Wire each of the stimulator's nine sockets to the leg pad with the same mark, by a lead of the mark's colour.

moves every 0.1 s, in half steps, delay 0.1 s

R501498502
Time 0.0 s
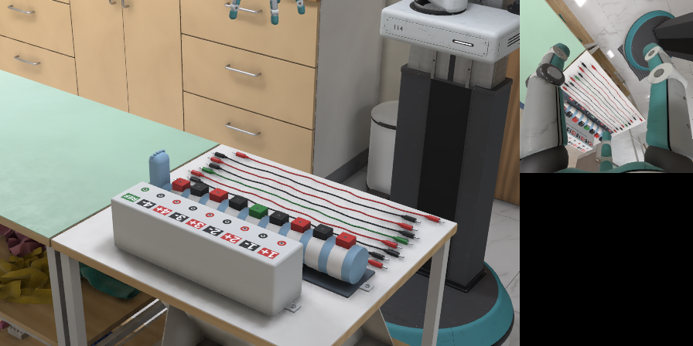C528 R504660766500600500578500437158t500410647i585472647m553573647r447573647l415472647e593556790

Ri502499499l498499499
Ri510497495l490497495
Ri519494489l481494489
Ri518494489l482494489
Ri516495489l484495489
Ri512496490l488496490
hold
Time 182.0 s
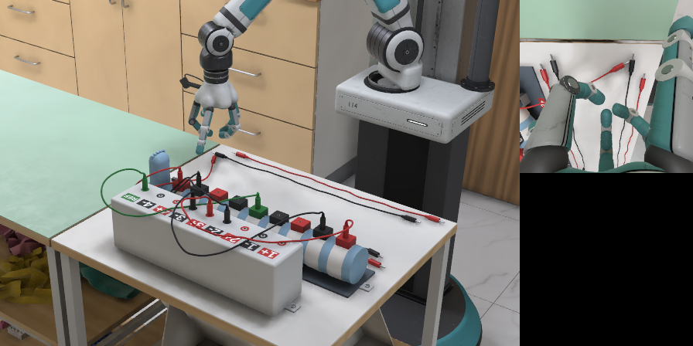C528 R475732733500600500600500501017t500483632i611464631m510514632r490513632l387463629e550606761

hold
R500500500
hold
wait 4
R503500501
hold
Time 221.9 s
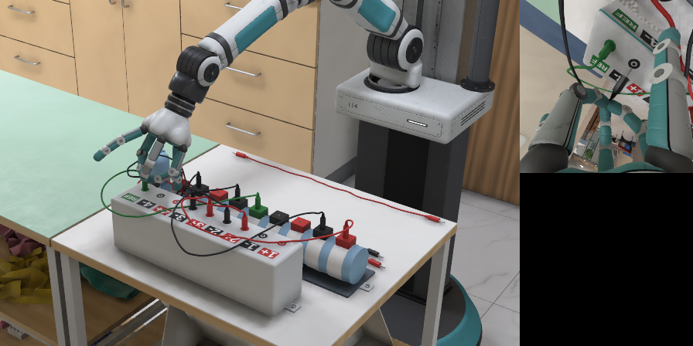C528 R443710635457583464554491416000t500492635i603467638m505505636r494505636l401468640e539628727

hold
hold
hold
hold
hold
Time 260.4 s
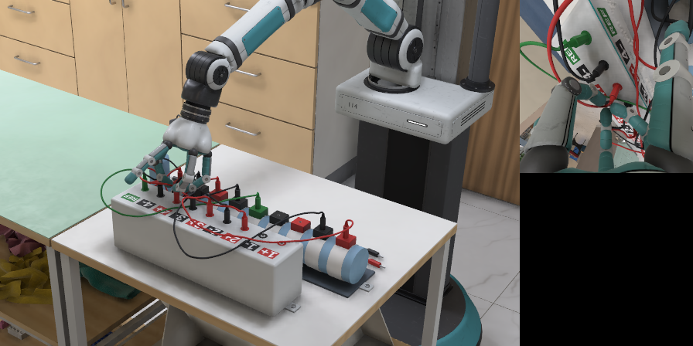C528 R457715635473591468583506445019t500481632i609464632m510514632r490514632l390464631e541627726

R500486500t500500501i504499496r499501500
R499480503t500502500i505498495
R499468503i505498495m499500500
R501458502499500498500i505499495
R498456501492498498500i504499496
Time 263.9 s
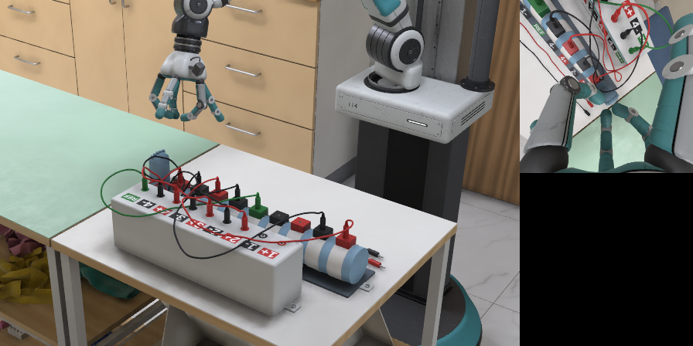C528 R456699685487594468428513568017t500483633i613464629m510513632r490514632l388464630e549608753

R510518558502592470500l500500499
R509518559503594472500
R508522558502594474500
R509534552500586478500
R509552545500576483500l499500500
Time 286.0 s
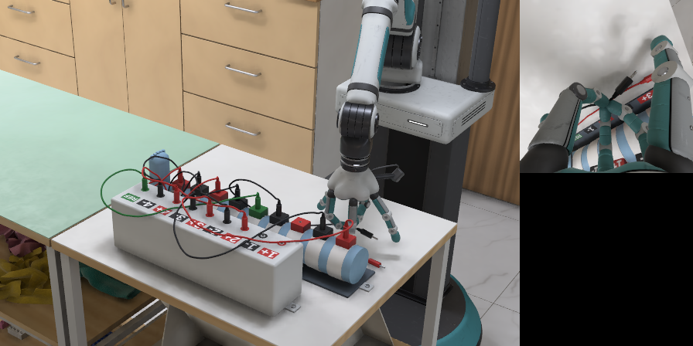C528 R549743643500600500436500423000t500492635i593470643m505505636r494505636l400467640e572617721

R493468507500498500500t500508494i497501502m495495495r506495495
R481442518499496503500t500507494i499500501
R462416530498492504500i501500499m495496496r506496496l499500499
R445400544497486507500t500507495i503499498l498500499
R431396551497484507500i505499498r505496496
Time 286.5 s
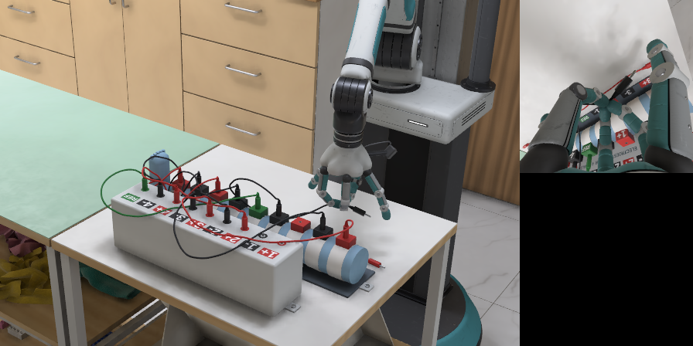C528 R541725649497600498441497419000t500492635i591470644m505505636r494505636l400468640e572609732

R428396554497484507500i505499498m496496496l499500499
R426398555498484508500t500506495i504499498l499499499
R425398553498482508500i503499498l498499498
R423400550498482508500l500499500
R413412549498482511500l501500500
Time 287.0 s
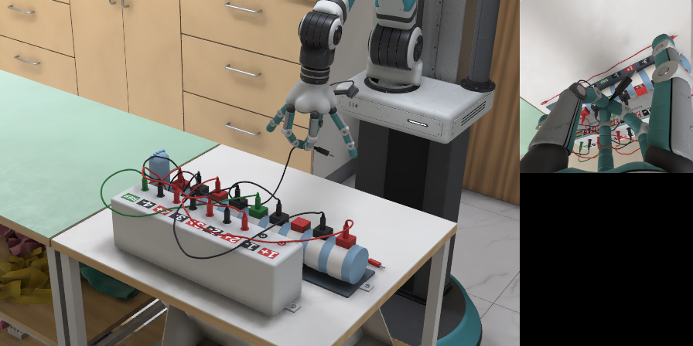C528 R521698663491599494455490411000t500492636i597469641m505505636r494505636l398467638e574601751

R403428549498480511500i502499499
R390446545498478511500l500501500
R379460543499478513500l502501501
R374468539500476514500
R371468534500476514500
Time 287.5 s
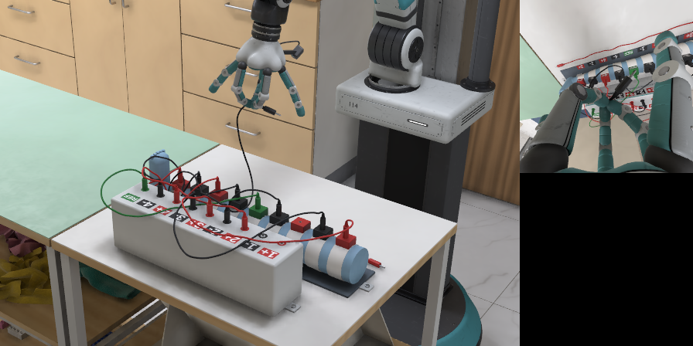C528 R490683674482598489477485404000t500492636i599468640m505505636r494505636l400468639e569601755

R375470522498476516500
R382474504498476516500
R415484470501476516500l499500500
R457498430501476516500
R506510402500476517500i500500499
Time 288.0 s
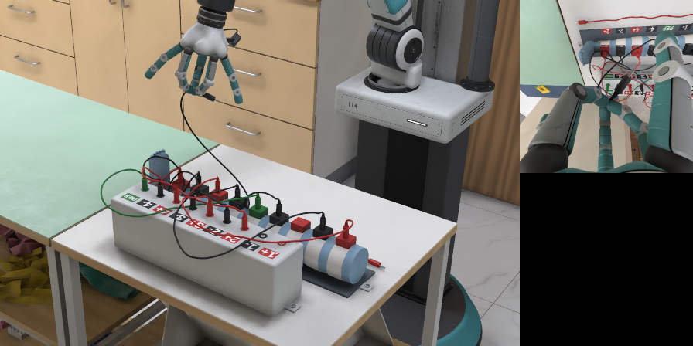C528 R463678670472595484502484401000t500492636i599468640m505505636r494505636l400468640e556607747

R545516388500478517500
R566518383502478518500
R568520382502476518500l500500499
R563522383501476516500i501500500
R560520382501478516500
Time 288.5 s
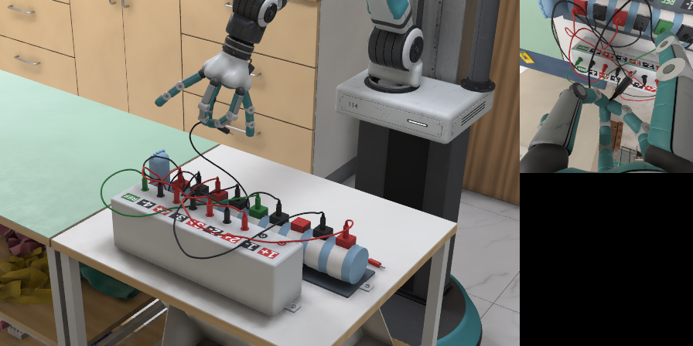C528 R478684637462590479526488404000t500492636i599468639m505505636r494505636l401468640e559612734

R557520380501478516500
R551520379504476517500
R544526383504478517500l500500501
R538536392503482515500
R528556421501486512500
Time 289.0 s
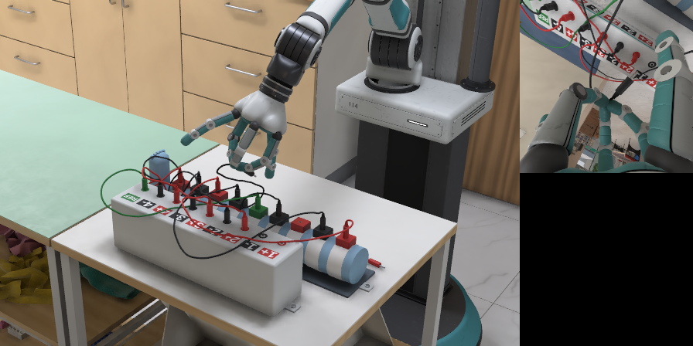C528 R491692604453585474545498411000t500492636i600468639m505505636r494505636l400468639e561627714

R518578454500490507500
R507578481
R502562496l499500499
R501538504
R499516506l500500499
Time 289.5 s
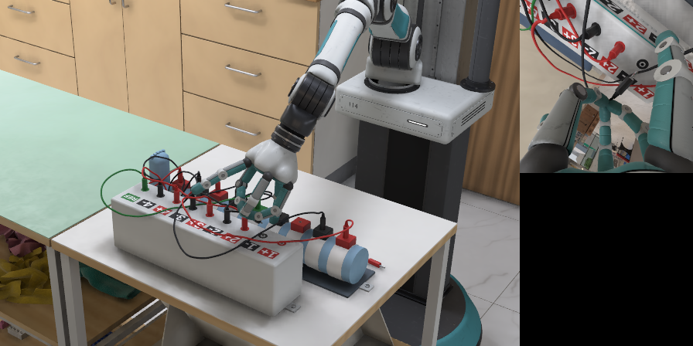C528 R494710597452583472549500413000t500492636i600468639m505505636r494505636l400468639e561634707

R498504504l501500500
hold
hold
hold
hold
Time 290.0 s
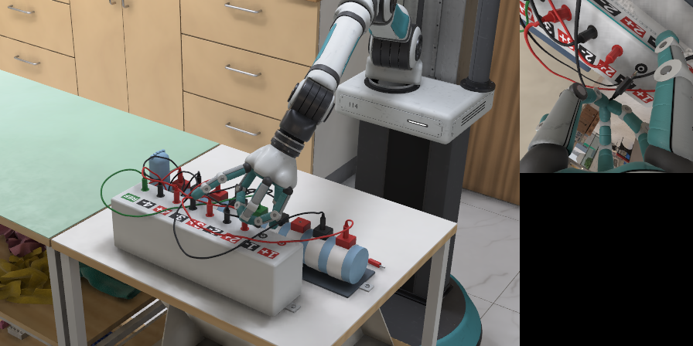C528 R493710597452583472549500413000t500492636i600468639m505505636r494505636l401468639e560635707

R505504504496498505500
R509510503492498510500
R507510500
R501508497
R497510495
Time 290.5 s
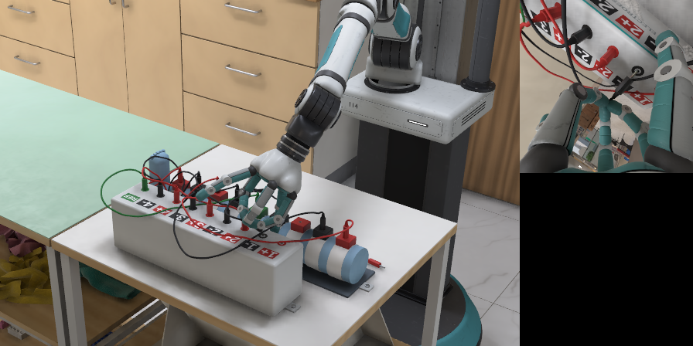C528 R494713597448580469550499413000t500492636i600468639m505505636r494505636l401468639e562634708

R498508497
R499506498
R499502498
R501502502
R503502508
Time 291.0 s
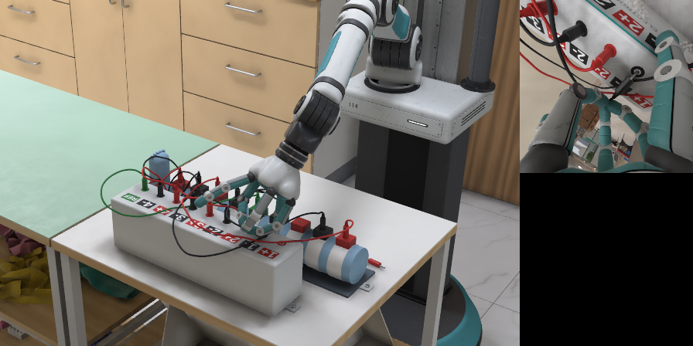C528 R494715595448580469550499413000t500492636i600468639m505505636r494505636l401468639e561635706

R504496509r505497497l499499500
R506492513501500497500i501500499l498499499
R508490516503500493500
R508486516507500488500
R512486518509500484500r505496496
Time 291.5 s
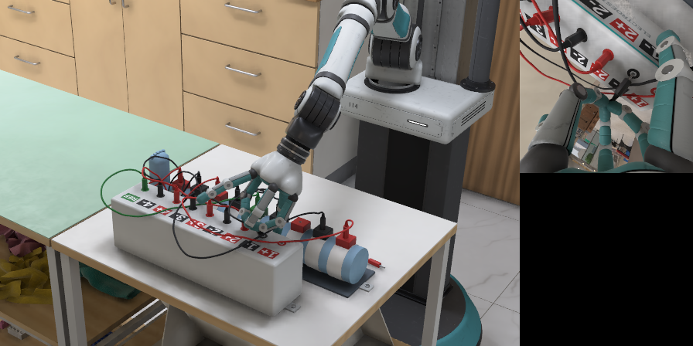C528 R496713598452583471550499413000t500492636i600468639m505505636r494505636l399467639e562633708

R515490522510500483500l501500501
R513492523509500484500i499500501
R511496519508500487500
R506498513506500491500
R503498505
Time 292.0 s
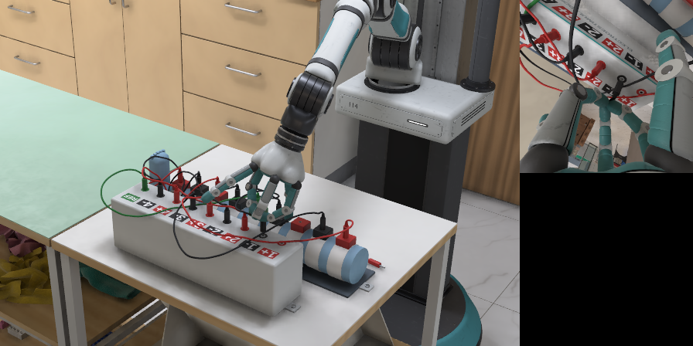C528 R500712603463590478550499413000t500492636i600468639m505505636r494505636l400467639e560633709

Rl499500499
hold
R499500503t500507494m495496495r506496496
R501508504t500509492i498500501m494494493r507494494l502501501
R502518506t500510491i495501503m493493492r508493493l505502503
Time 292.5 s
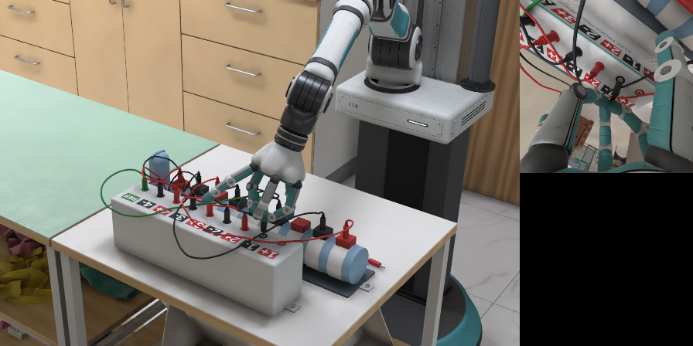C528 R500713603463591478550499413000t500492635i599468640m505505636r494505636l400467639e560633709

R502524506i494502504l507502504
R501526504i494502504l507502504
R499528503i495502503m493493493l507502504
R499532503t500510492i497501501
R501534504
